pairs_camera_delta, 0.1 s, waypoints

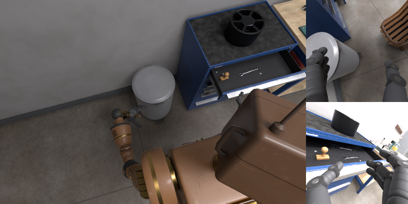R 592 -47 1035, 39 -83 41, 79 7 -61, 53, tips 0 -41 145, 23 58 147, 0 29 147, -23 29 147. L -83 105 1253, 61 12 78, -15 99 -3, 126, tips 0 75 145, 23 -74 147, 0 -74 147, -23 -74 147. Camera 1975, -3 -36 -93

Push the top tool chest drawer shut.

R: position x=-1 y=+45 z=+26 rotation rx=-6.7 ry=+6.8 rz=-8.9 grip=-12 thumb thumb_x=+0 thumb_y=+6 thumb_z=+0 index index_x=+0 index_y=+0 index_z=+0 middle middle_x=+0 middle_y=-6 middle_z=+0 ring ring_x=+0 ring_y=-6 ring_z=+0 | L: position x=+0 y=+0 z=+1 rotation rx=-0.2 ry=+0.2 rz=-0.1 thumb thumb_x=+0 thumb_y=+1 thumb_z=+0 index index_x=+0 index_y=+0 index_z=+1 middle middle_x=+0 middle_y=+0 middle_z=+0 ring ring_x=+0 ring_y=+0 ring_z=+0
